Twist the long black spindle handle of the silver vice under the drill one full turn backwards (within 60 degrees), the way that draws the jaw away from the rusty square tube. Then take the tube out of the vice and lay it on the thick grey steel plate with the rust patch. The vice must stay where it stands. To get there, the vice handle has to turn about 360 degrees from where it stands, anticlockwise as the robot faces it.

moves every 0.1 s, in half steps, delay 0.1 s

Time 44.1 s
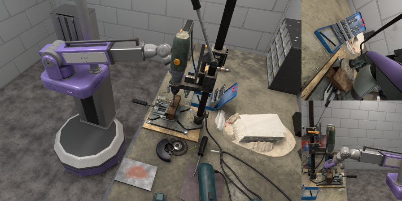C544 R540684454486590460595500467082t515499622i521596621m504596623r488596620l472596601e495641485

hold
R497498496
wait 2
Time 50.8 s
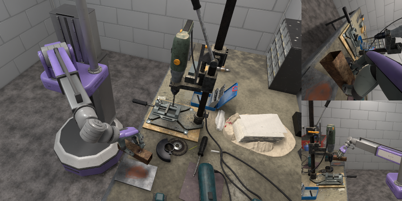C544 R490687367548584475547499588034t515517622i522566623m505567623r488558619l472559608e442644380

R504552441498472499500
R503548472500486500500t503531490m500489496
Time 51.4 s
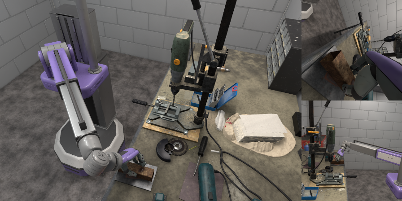C544 R491701356552584484530500595034t516517622i522566623m504567623r488558619l472559608e447657359

R499504502
hold
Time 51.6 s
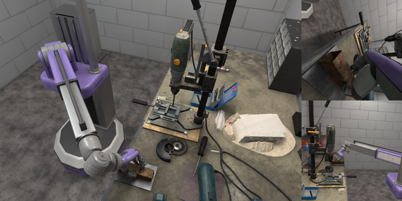C544 R491702356552584484530500595034t516517622i522566623m504567623r488558619l472559608e447658359

R499502502
hold
R499496502
Rt505532490i498479494
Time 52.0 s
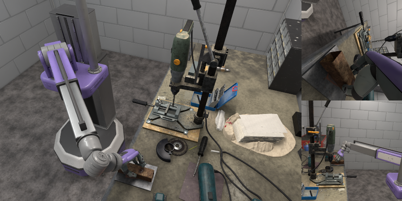C544 R491702356552584484530500595034t515516622i522565623m504566623r488558619l472559608e447658359

hold
hold
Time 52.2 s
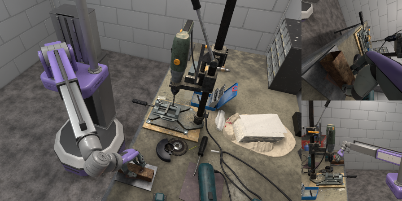C544 R491702356552584484530500595034t516517622i522566623m504566623r488558619l472559608e448658359

hold
R497496501
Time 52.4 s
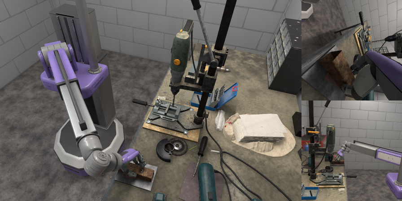C544 R491702356552584484530500595034t516517622i522566623m504566623r488558619l472559608e448658359

hold
hold
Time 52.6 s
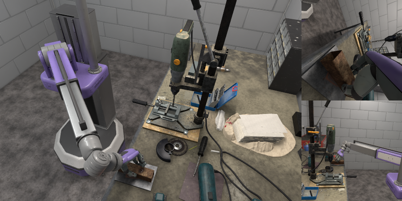C544 R491702356552584484530500595034t517517622i522566623m504566623r488558619l472559608e448658359

hold
R499502502t501524494i499484496m500493498
R499504502t500508499i499495499m500498499
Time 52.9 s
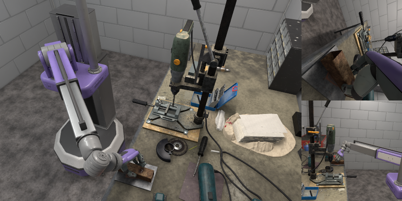C544 R491702356552584484530500595034t517517622i522566623m504566623r488558619l472559608e448658359

Rt501500500i500501500m500501500
R497500501t501499500r500501500l500501500
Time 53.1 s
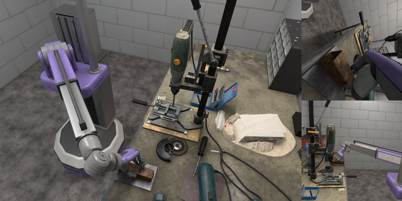C544 R491702356552584484530500595036t516516622i521567623m504567623r488558619l472559608e448658359

R492486502501500503500r500502500l500502500
R486468506t501499500i500501500m500501500r500502500l500502500
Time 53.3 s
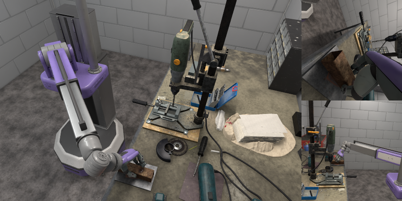C544 R491702356551584484530500595038t516515622i522568623m504568623r488559619l472560608e447658359

R476444510500500500500t501497500i500502500m500503500r500504500l500503500
R468426517t500496499i500508499m500508499r500509500l501506500
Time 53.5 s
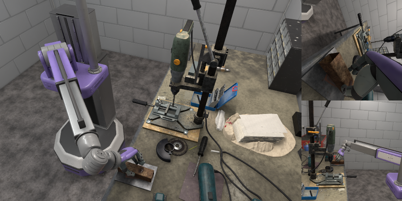C544 R489698357551585484530500595039t517514622i522568623m504568623r488560619l472561608e447656359

R463418523t499496500i500511500m500510500r500513500l500509500
R463416530t498496500i500512500m500511500r500518500l500514499
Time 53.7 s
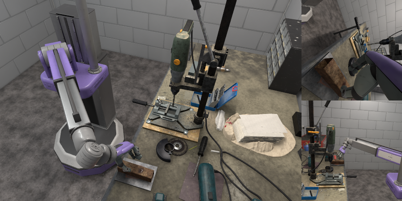C544 R485690358551584484530500595047t517511622i522573623m504573623r488566619l473565608e444649361

R469424533t498494500i499511500m500511500r500514501l499521497
R475438530t499492500i499510500m500511500r500515500l500516497
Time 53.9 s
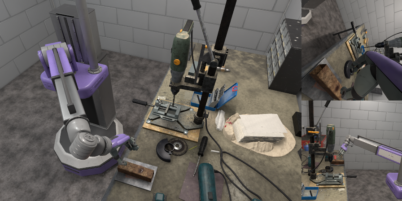C544 R482681362551584484530500595057t516509622i522581623m504580623r488578619l473575608e440642364

R482458522t500492500i500510499m500510500r500513500l500513496
R488472514i500506499l500508497
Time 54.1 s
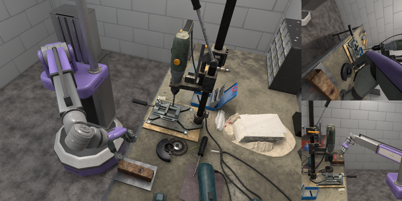C544 R479676364551585484530500595069t515503622i521588623m504588623r488586620l472586605e438636367

R494486508t500499500
R496494503t500502500
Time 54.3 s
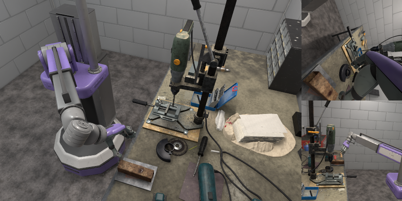C544 R479673366551584484530500595077t515500622i521592622m504592623r488592620l472592603e436634368

hold
hold
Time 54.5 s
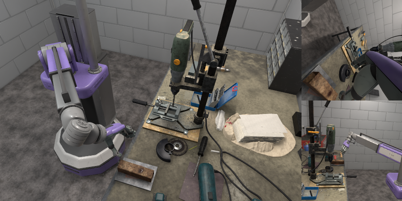C544 R478673366551585484530500595075t515502622i521592622m504592623r488593620l472593603e436633368

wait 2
R498498504
R500498504
R500498504
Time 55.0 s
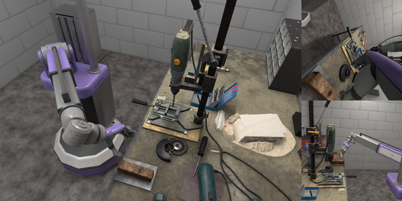C544 R478673366551585484530500595075t515503622i521592622m504592623r488593620l472593603e436633368

hold
hold
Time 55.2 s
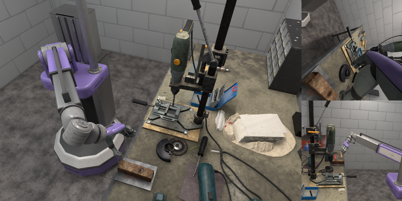C544 R479673366551585484530500595075t515503622i521592622m504592623r488593620l472593603e436633369

hold
hold
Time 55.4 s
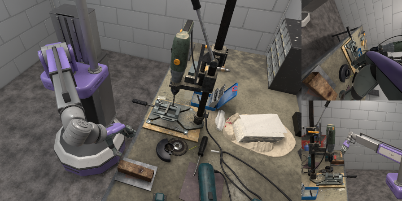C544 R479673366551585484530500595075t515503622i521592622m504592623r488593620l472593603e436633369

hold
hold
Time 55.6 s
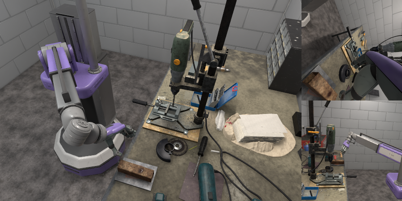C544 R479673366551585484530500595075t515503622i521592622m504592623r488593620l472593603e436633369

hold
hold
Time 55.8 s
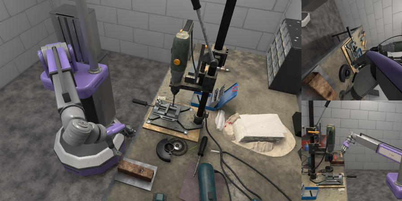C544 R479673366551585484530500595075t515503622i521592622m504592623r488593620l472593603e436633369

hold
hold
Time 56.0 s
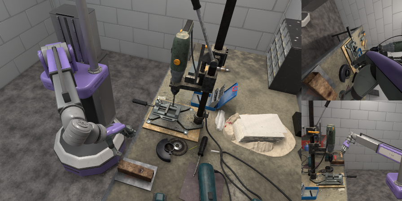C544 R479673366551585484530500595075t515503622i521592622m504592623r488593620l472593603e436633369

done
